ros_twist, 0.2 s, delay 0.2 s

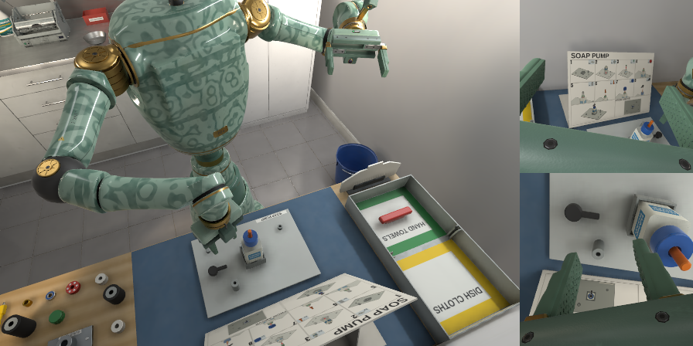R 485 -228 1030, 0 0 -100, -6 100 0, 50. L 486 196 1335, 70 -70 -15, -71 -71 4, 110. Base. Camera 796 -340 1670, -51 39 -77, 64 77 -3

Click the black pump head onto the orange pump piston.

right_twist: {linear: {x: -0.023, y: -0.075, z: -0.150}, angular: {x: 0.00, y: 0.01, z: 1.63}}
right_gripper: {position: 0.050}
left_twist: {linear: {x: 0.000, y: 0.000, z: 0.000}, angular: {x: 0.00, y: 0.00, z: 0.00}}
left_gripper: {position: 0.110}
cmd_vel: {linear: {x: 0.000, y: 0.000}, angular: {z: 0.00}}
